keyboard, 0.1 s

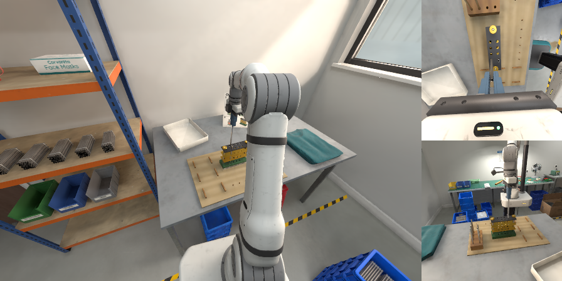R 121 416 644, 1 100 0, 35 0 -93, 7. Base. Camera 1559, 0 64 77, 100 0 0

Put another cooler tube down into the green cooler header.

> a1 f1 x7
